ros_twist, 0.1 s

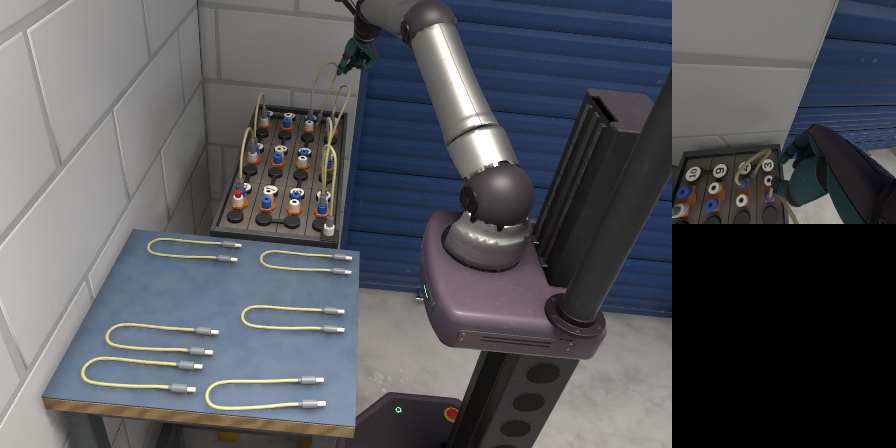R 328 -716 187, 45 1 -89, -45 -86 -24, 10, tips 15 29 124, 15 65 125, 6 44 75, -10 41 66, -22 39 60. Base. Camera 332 763 792, -2 -79 -61, -100 -5 9

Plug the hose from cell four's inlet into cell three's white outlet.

twist: {linear: {x: 0.002, y: -0.037, z: -0.114}, angular: {x: -0.18, y: -0.20, z: 0.68}}
gripper: {position: 0.010}
thumb: {thumb_x: 0.000, thumb_y: 0.000, thumb_z: 0.000}
index: {index_x: 0.000, index_y: 0.000, index_z: 0.000}
middle: {middle_x: 0.000, middle_y: 0.000, middle_z: 0.000}
ring: {ring_x: 0.000, ring_y: 0.000, ring_z: 0.000}
little: {little_x: 0.000, little_y: 0.000, little_z: 0.000}
cmd_vel: {linear: {x: 0.000, y: 0.000}, angular: {z: 0.00}}
